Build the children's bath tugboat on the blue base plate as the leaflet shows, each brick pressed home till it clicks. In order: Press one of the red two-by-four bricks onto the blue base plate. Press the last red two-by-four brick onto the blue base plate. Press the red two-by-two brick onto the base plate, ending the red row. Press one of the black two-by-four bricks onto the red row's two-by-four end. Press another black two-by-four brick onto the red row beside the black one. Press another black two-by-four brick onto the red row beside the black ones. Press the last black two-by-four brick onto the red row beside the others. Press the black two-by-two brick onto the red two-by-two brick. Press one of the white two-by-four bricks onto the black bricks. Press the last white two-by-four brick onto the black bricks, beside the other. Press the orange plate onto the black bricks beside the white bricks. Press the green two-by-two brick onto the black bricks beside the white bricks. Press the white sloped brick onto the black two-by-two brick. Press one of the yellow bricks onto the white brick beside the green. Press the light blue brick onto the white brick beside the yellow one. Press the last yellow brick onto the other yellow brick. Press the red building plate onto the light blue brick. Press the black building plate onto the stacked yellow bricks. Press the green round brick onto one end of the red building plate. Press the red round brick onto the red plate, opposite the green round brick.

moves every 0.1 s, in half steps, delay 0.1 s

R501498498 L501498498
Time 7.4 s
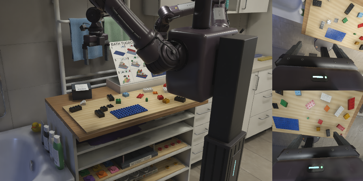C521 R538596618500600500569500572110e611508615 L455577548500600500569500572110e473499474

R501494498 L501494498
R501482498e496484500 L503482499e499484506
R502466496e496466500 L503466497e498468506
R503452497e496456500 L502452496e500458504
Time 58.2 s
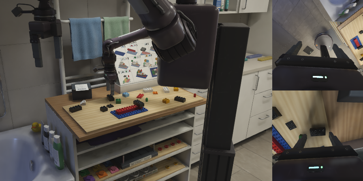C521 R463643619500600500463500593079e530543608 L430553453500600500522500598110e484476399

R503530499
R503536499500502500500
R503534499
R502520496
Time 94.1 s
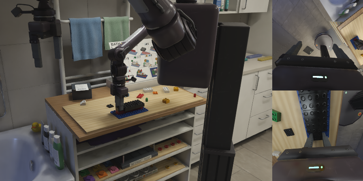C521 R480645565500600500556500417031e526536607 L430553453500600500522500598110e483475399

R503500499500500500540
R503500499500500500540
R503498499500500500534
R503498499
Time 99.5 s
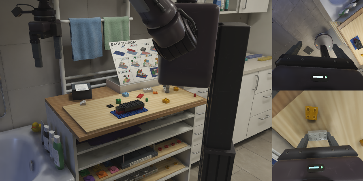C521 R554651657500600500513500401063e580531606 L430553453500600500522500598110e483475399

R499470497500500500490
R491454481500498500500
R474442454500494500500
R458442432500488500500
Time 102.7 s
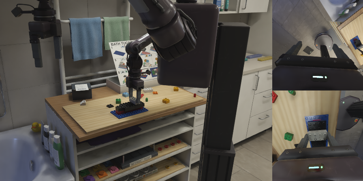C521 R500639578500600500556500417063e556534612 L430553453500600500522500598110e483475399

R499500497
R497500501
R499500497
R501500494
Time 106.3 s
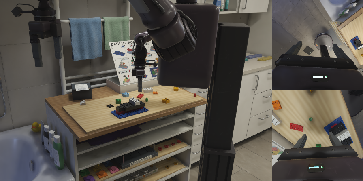C521 R508631606500600500500500400079e575530608 L430553453500600500522500598110e484475399

R519502552500538500500
R516504553500536500500
R515504552502536501500
R517504551502538501500
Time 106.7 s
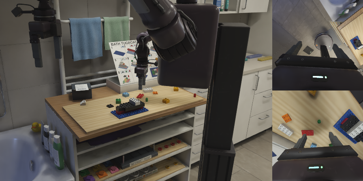C521 R512632618500600499471499404079e577529608 L430553453500600500522500598110e484475399

R519504552500538500500
R519506552500538500500
R517508551500538500500
R516508553502536501500
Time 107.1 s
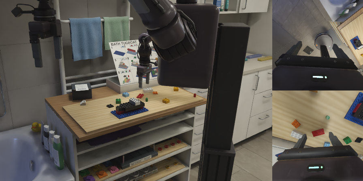C521 R516634630500600499445499416079e577529608 L430553453500600500522500598110e484475399

R518508555502536501500
R519510556500538500500
R519514556500538500500
R518518554501534498500
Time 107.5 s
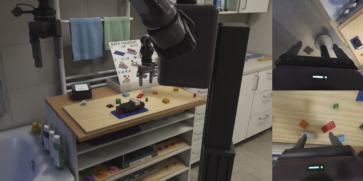C521 R519636643500600499424499435079e574530608 L430553453500600500522500598110e484475399

R515520550503532499500
R511520535502526501500
R509518519500516500500
R505508509500508500500
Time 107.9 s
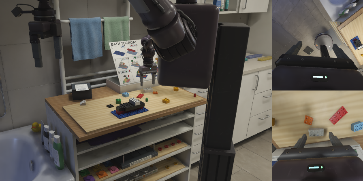C521 R522641653500600500410500456079e568531610 L430553453500600500522500598110e484475399

R502500501
hold
hold
hold
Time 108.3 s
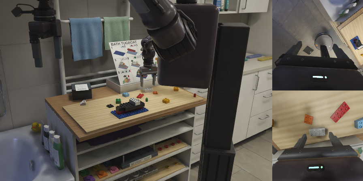C521 R523643655500600499409500459079e567532610 L430553453500600500522500598110e484475399

hold
R503516497
R503532497
R501536498
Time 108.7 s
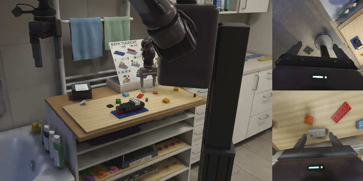C521 R523645655500600500409500459079e566532611 L430553453500600500522500598110e484475399

R501532498
R501520498502500501500
hold
hold
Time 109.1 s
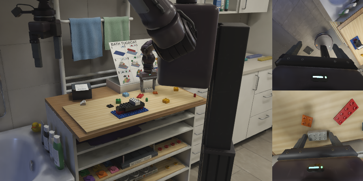C521 R523652655500600500409500459079e562534611 L430553453500600500522500598110e484475399

hold
hold
hold
R501498498500500500460
R501498498500500500460
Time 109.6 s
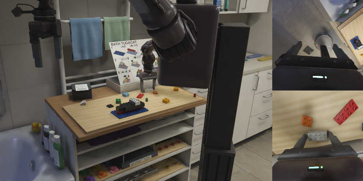C521 R523651655500600500409500459079e562534611 L430553453500600500522500598110e484475399

R503498497500500500460
hold
R502496496500500500460
R501496498500500500490
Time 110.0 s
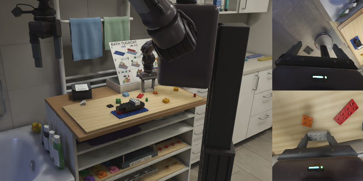C521 R523651655500600500409500459063e562534611 L430553453500600500522500598110e484475399

R501488498500500500490
R502474496500500500490
R496456483502508501500
R489446460500522500500
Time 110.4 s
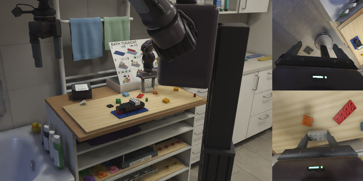C521 R523649655500600500409500459063e564533611 L430553453500600500522500598110e484475399

R482448440500530500500
R476458429500534500500
R473466425500536500500
R473474425498536499500
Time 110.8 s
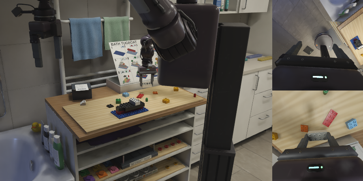C521 R519638643500600501402500478063e573530609 L430553453500600500522500598110e484475399

R473478425498536499500
R475482426500536500500
R477484427500536500500
R477486427500536500500
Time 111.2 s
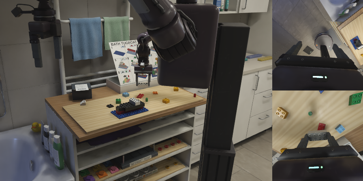C521 R513634628500600500400500506063e575529608 L430553453500600500522500598110e484475399

R475488426500536500500
R474488428499536502500
R474490428499538502500
R477492427498538499500
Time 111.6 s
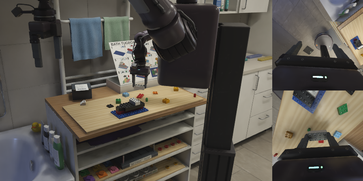C521 R507631612500600501405500533063e574529609 L430553453500600500522500598110e484475399

R477492427498536499500
R473492425500536500500
R474494424500536500500
R474496419500536500500
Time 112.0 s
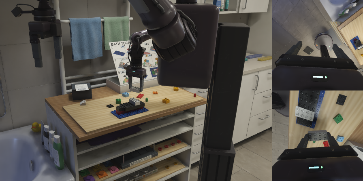C521 R501630596500600500418500558063e567531610 L430553453500600500522500598110e484475399

R474500419500534500500
R473504421500534500500e430510507
R476510433498528499500e431506503
R484514456500518500500
